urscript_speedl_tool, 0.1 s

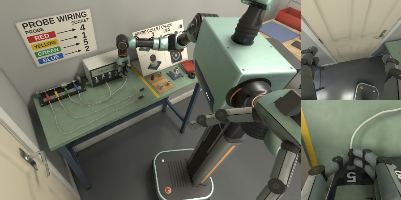R -128 829 941, 0 100 -1, -83 -1 -56, 6, tips 0 -12 144, 12 12 146, -12 12 146. L 123 269 111, -68 68 -27, -34 2 94, 126, tips 0 75 145, 12 -74 147, -12 -74 147. Base. Camera 883, 5 76 65, 100 -6 0

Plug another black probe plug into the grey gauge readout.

speedl(in_tool([-0.043, -0.010, 0.001, 0.05, -0.04, -0.18]), a=5) # right
rq_move(255) # right
set_thumb([0.000, 0.010, 0.000]) # right
set_index([0.000, -0.012, -0.011]) # right
set_middle([0.000, 0.000, 0.000]) # right
speedl(in_tool([0.001, 0.004, 0.000, 0.00, 0.00, 0.00]), a=5) # left
rq_move(0) # left
set_thumb([0.000, 0.000, 0.000]) # left
set_index([0.000, 0.000, 0.000]) # left
set_middle([0.000, 0.000, 0.000]) # left
set_base([0.000, 0.000, 0.00])
